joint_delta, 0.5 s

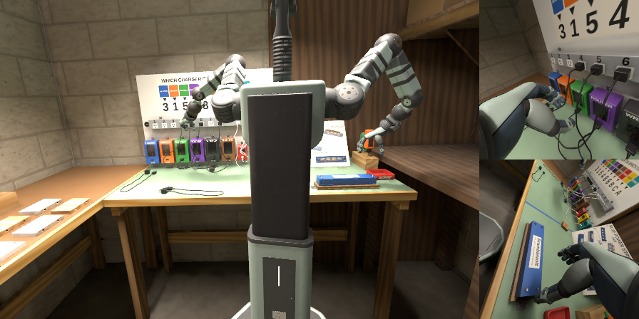R joints 143 29 -52 116 -54 -31 -99, 331 -378 175, 0 0 -100, 43 90 0, 76, tips 13 -5 104, 18 83 105, 3 84 105, -10 84 102. L joints 128 -3 -65 121 -32 30 68, 442 539 278, 60 1 -80, -13 -99 -10, 32, tips 13 -18 104, 20 -62 105, 5 -62 106, -8 -33 56. Torso joints 829. Base. Camera -835 -47 447, 94 22 -25, 22 -97 -5

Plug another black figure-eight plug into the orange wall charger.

R499501500500500501499500t500500500i500500500m500500500r500500500 L488653455520296554047501t500501500i500500500m500500500r500499500 T501 B500500500
